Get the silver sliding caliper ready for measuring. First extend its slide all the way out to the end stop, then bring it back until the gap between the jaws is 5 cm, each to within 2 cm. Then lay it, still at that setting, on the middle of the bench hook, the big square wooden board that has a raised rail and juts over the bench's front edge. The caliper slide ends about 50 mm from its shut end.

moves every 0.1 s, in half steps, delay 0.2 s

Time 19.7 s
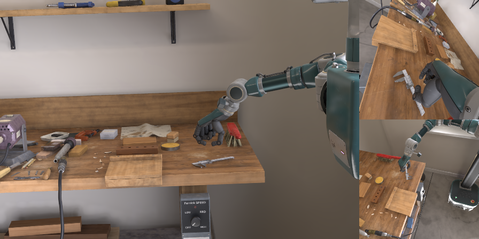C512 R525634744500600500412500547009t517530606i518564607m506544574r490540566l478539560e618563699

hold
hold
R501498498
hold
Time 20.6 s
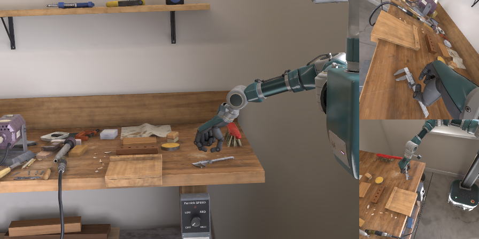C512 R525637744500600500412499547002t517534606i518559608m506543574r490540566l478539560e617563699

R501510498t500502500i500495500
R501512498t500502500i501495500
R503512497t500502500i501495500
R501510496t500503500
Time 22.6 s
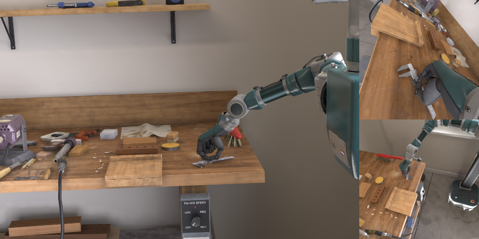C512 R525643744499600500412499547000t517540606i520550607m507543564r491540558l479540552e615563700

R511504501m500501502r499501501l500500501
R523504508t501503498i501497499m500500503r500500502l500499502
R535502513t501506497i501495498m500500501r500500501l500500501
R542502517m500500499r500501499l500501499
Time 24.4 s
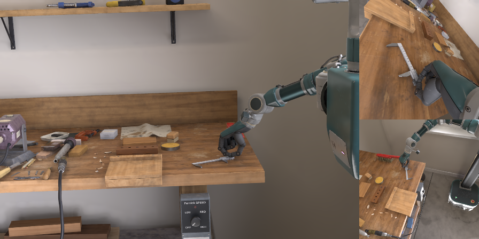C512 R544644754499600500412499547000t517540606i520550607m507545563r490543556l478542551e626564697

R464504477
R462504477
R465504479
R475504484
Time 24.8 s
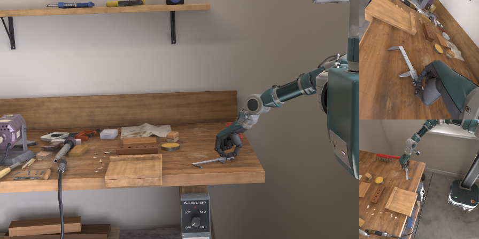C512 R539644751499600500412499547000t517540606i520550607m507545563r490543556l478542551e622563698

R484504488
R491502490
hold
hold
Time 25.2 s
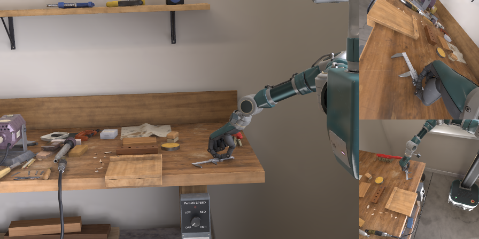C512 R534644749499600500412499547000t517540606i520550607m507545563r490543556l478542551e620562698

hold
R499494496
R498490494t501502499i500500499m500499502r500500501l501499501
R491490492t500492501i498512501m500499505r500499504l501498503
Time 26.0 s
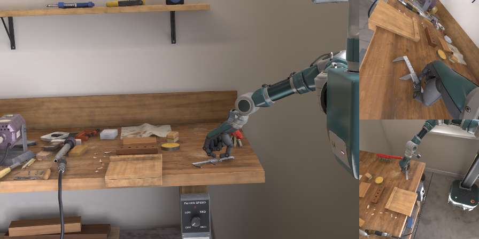C512 R530642747500600500412500547018t516523607i517570608m507544573r490541564l478539558e618562699

R477504484t500498499m500500501
R482506487t500499499r500500501
R489508491500498500500
R496510493
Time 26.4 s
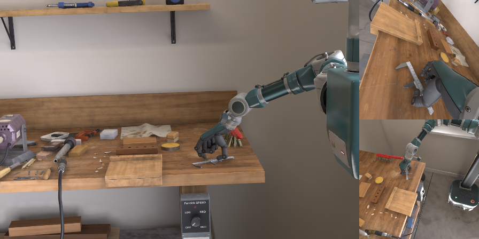C512 R525643745500600500412500547023t517520607i516574608m506544574r490540566l479539559e615562699

R501512496500500500500
R501510498
R501506498
hold
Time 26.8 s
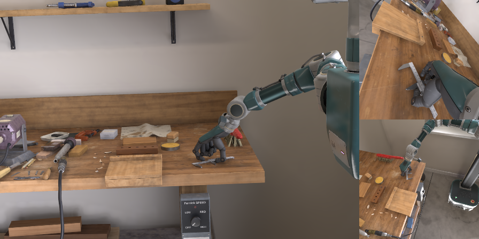C512 R525645744500600500412500547023t517520607i517573607m506544574r490540566l479539559e613562700

Ri500501501
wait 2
Rt500505500i500496501
hold
Rt500502500i500496501
R503500495t500498500i500496501
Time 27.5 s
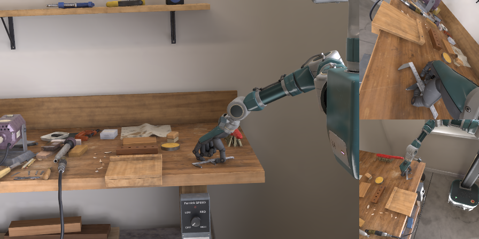C512 R525645744500600500412500547019t516523607i517571607m506544574r490540566l479539559e613562700

Ri500496501
Rt500498500i500495501
Ri500495500
Rt500501500i500499500
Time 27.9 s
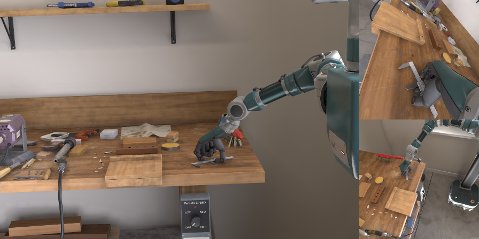C512 R525645744500600500412500547019t516521607i517566608m506544574r490540566l479539559e613562700

Rt500503499i500499499m500500499r500500499l500500499
Rt501507498i501496498m500500497r500500497l500500498
Rt501507498i501495498l501500497
Rm500500497r500500497
R499500498i501494498m500500497r500500497l501501497
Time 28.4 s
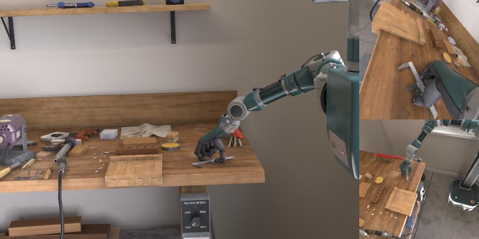C512 R525645744500600500412500547014t517525606i518564607m506544572r490540564l479539558e613562700

Rm500500497r500500497
Rm500500497r500500497l500500498
R501502496m500500497r500500497l500500498
hold
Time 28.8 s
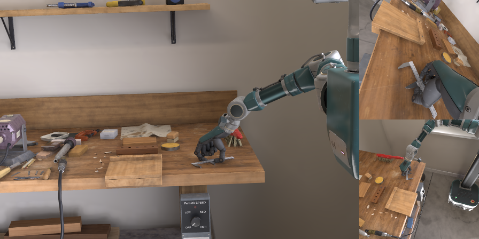C512 R525645744500600500412500547013t517526607i518565607m506544569r490540561l479540555e613562700

Rm500500497r500501498l500501498
hold
R499494496
R497486497t499503498m500501498r499501499l500501499
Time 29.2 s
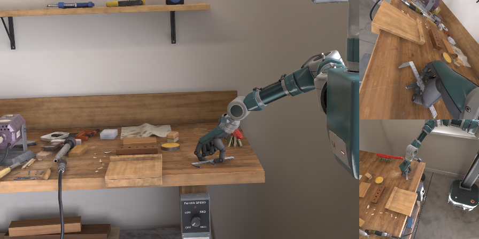C512 R525645744500600500412500547013t517526607i518565607m506544564r491541558l479540552e613562700

R488472495t499502498i501494498
R477458492t499500499i500496499m500501499r499501499
R455448488500506500500m500500502r500501500l500500501
R429448485500514500500r500500501
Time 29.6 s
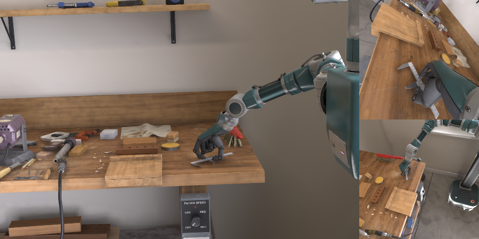C512 R523641744501600500412501547014t517526607i518565608m506545563r490542557l478541551e613562700

R410456484500520500500t500502498i501496498r500500501
R402466484502520499500t500503498i501495498r500501500
R399474483502520499500t500504498m500500499r500501499l500500499
R399482481500520500500i501494497m500500498
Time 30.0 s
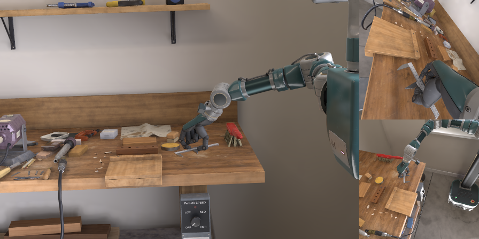C512 R504632742501600500419501558014t517526607i518564608m506545565r490542557l478541552e602563701

R399488481500522500500t500504498r500500499l500501499
R399494481500522500500
R399500481502520501500
R401510482502520501500e386514466
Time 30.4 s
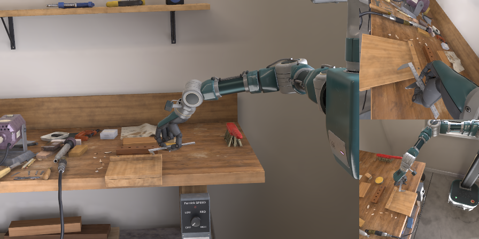C512 R485630739501600499427501568013t517526607i518565608m506545563r490543556l478542551e581567700

R408518483502518499500
R419522486500516500500
R440530486500512500500
R460534491
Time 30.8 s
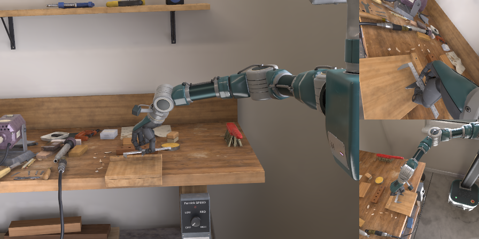C512 R465633736501600499436501577013t517526607i518565608m506545563r490543556l478542551e559570692

R477530494
R491524496
R499514496
hold
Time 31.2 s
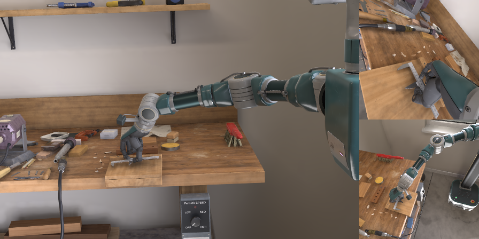C512 R458640736501600499438501579013t517526607i518565608m506545563r490543556l478542551e550574686

hold
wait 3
R505494495
R506494492
hold
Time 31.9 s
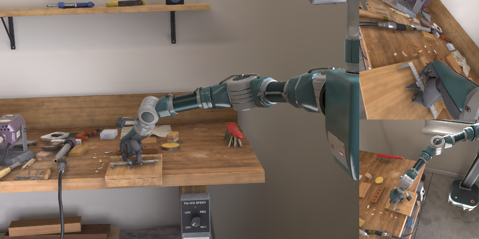C512 R458641736501600500438501579013t517526607i518565608m506545563r490543556l478542551e550574686

hold
hold
hold
R503502497
R503506497
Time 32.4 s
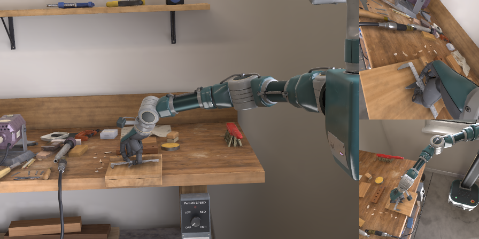C512 R459641735501600500438501579013t517526607i518565608m506545563r490543556l478542551e550574686

R503510497
R503510497
R505496496
hold
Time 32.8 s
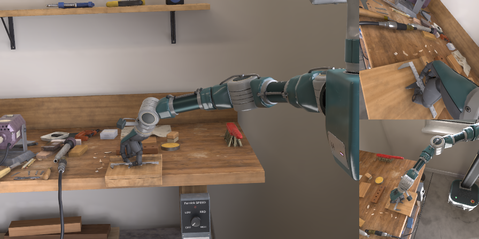C512 R459642735500600500438500579013t517526607i518565607m506545563r490543556l478542551e550575686

R503496497
hold
hold
hold
Rt500502499i501496499
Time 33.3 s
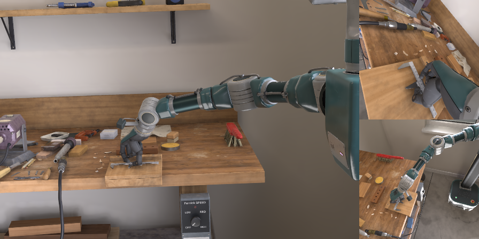C512 R459642735501600499438501579013t517526607i518565607m506545563r490543556l478542551e550575686

Rt500501500i500499500
Rt500499500i500501500
Rt500498500i500502500
Rt500497500i500503499
Rt499497500i499503500
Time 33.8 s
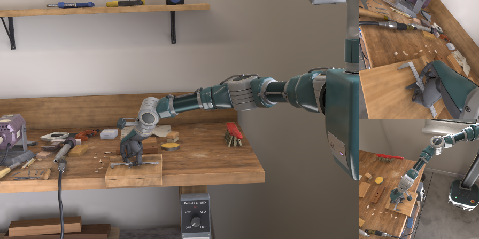C512 R459641735501600500438501579015t517525607i518566608m506545563r490543556l478542551e550575686

Rt499493500i499508500m500499503r500499502l501499502
Rt498490502i498512503m500499507r500497504l500499503
Rt499492501m500498507r500498506l501498505
Rm500500506r500500504l500499503
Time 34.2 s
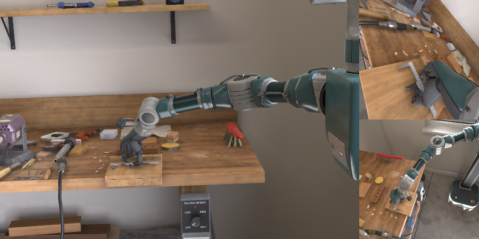C512 R459641735501600500438501579026t516518608i516575608m507544566r490541558l478541553e550575686

Ri499504501m500500505r500500503l501498503
Rr500500502l501499503
Rr500500502
Rr500500502
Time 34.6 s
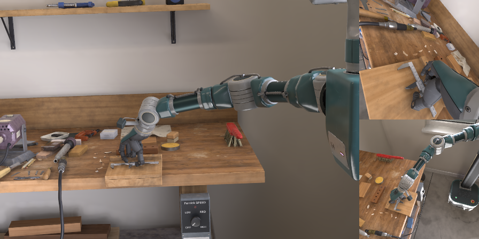C512 R459641735501600500438501579032t515514608i516579609m506543573r490540563l479539557e550575686

R503498497i499503501r500500502l500500501
R503494497l500500501
R503484497
R505466495
R508446491i500499499
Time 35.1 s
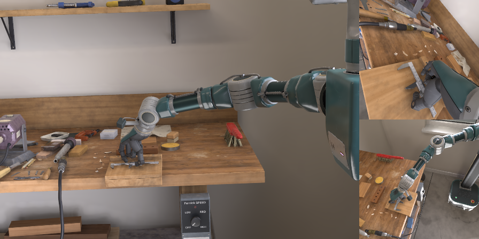C512 R459641735501600500438501579034t515514608i515581610m506543574r490540566l479539559e550574686

R513430486i500498499
R517422481
R524420474i500499500
R527428470
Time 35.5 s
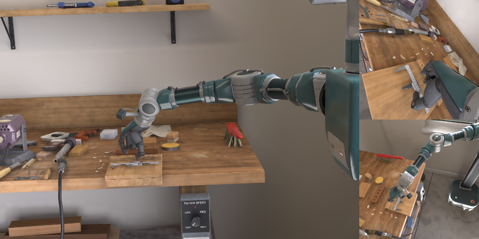C512 R460630734501600500438501579033t515514608i515580610m506543574r490540566l479539559e555569690

R528442467500500500500
R525456470
R520468476
R513480482
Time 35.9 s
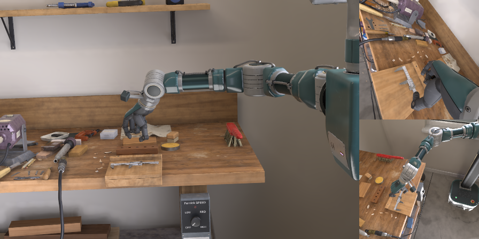C512 R465617728500600500439501579033t515514608i515580610m506543574r490540566l479539559e563565694

hold
R505496495
R503498497
hold
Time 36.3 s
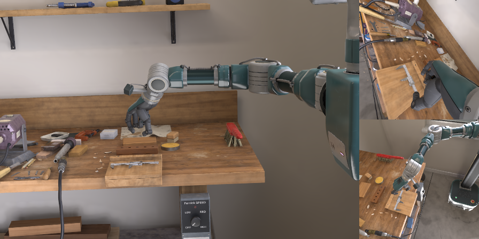C512 R466614725501600499439501579033t515514608i515580610m506543574r490540566l479539559e565565695

hold
hold
R501498498
hold
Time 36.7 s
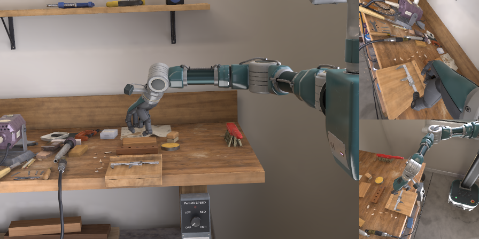C512 R467614725501600499439501579033t515514608i515580610m506543574r490540566l479539559e565565695

hold
hold
hold
hold
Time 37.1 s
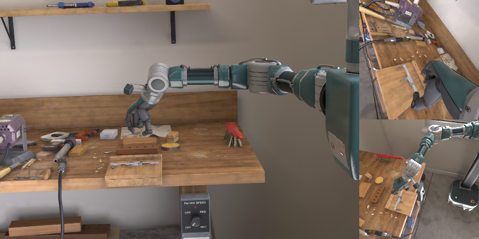C512 R466614725501600499438501579033t515514608i515580610m506543574r490540566l479539559e565565695

done
